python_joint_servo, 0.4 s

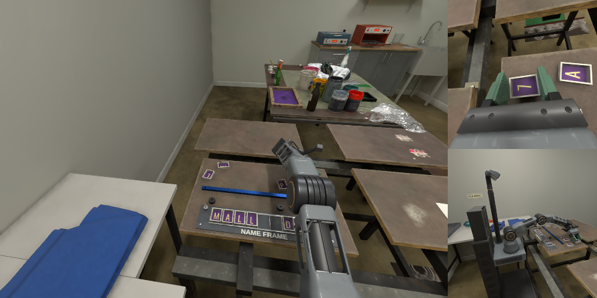R joints -3 66 48 -58 76 -71, 694 -124 40, 6 -82 -57, -100 -8 0, 52. Torso joints 386. Base. Head 9 37. Camera 26 179 628, 78 12 -61, 15 -99 0
arm.servo_j([-0.048, 1.144, 0.834, -1.009, 1.319, -1.247])
arm.gripper.move(0.052)
torso.move(0.386)
base.move(0.000, 0.000, 0.000)
head.move(0.150, 0.654)

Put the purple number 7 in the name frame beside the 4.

arm.servo_j([-0.068, 0.889, 1.229, -1.034, 1.270, -1.109])
arm.gripper.move(0.049)
head.move(0.148, 0.656)
